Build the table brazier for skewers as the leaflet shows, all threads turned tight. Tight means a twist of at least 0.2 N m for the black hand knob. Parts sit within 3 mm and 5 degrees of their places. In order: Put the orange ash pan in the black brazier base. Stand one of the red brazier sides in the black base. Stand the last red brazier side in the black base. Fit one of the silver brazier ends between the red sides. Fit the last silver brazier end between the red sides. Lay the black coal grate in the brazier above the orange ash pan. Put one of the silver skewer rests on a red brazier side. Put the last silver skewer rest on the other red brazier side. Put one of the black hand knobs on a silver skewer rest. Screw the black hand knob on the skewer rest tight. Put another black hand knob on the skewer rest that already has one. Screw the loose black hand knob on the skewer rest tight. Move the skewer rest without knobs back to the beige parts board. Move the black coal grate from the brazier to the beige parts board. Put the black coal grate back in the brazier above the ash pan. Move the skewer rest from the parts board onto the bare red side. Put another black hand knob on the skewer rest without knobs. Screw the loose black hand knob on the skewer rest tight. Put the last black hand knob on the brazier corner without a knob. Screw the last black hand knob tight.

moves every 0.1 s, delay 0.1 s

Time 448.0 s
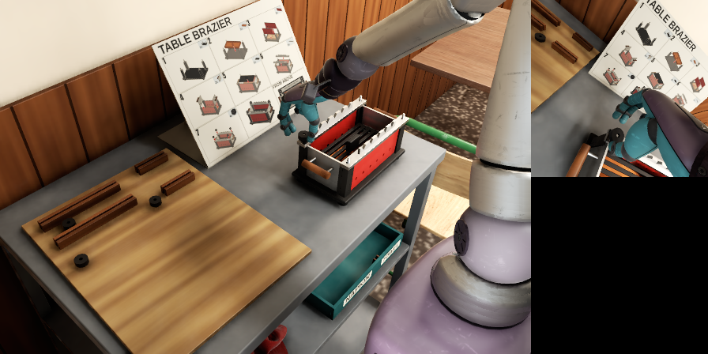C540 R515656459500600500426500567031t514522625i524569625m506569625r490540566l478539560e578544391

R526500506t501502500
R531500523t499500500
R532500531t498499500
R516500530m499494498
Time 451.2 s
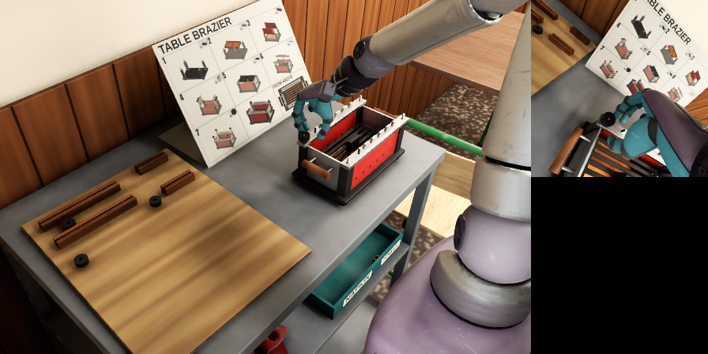C540 R522656463500600500424500565028t515525624i523569626m506568625r490540566l478539560e585546395

R493499493500475500500
R498499497500474500500
R501499499500475500500i500501500
R501499499500482501500
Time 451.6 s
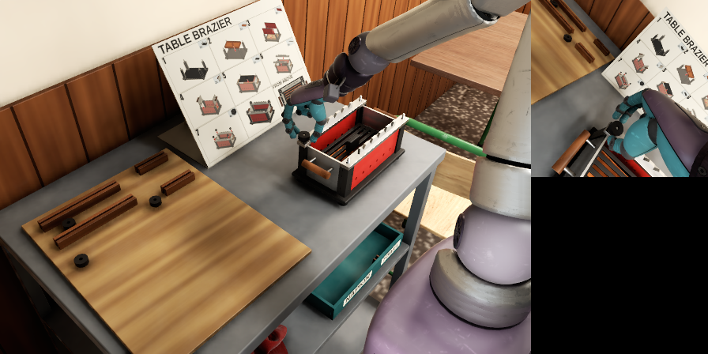C540 R519656461500600500410500543029t515525624i524568625m506569625r490540566l478539560e591550400

hold
hold
hold
R501499499501499500500
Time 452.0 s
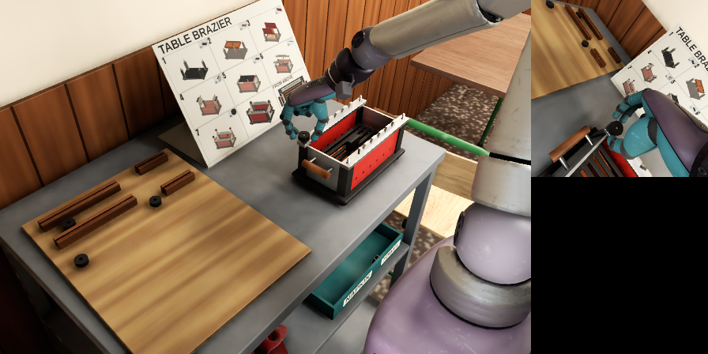C540 R519656461500600500405500532029t515525624i524569625m506569625r490540566l478539560e594552403

hold
hold
R501499499500500500500
hold
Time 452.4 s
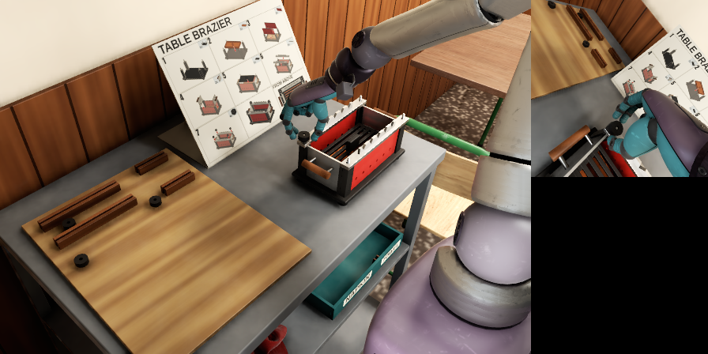C540 R520656461500600500405500531029t515525624i524569625m506569625r490540566l478539560e594552402

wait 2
R500500499t500505500i500495500m500496500
R500500499499501500500
Ri500495500m500496500
Rt500499500i500494500m500496500
Rm500496500
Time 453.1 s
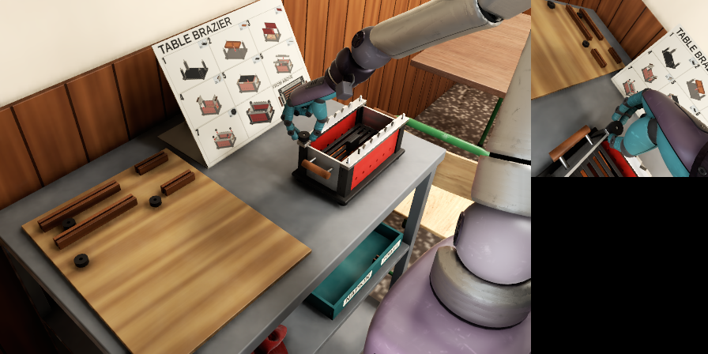C540 R520656461500600500405500532021t515528625i524564626m506565625r490540566l478539560e594552403

Rt500506499i500497499m500498500
R501500499500501500500t501520495i498492497m500493497r500500498l501501498
R501500498500502500500t503531488i497486494m499487494r500500497
R500499499501508500500t504534485i497483493m499485492l501501497
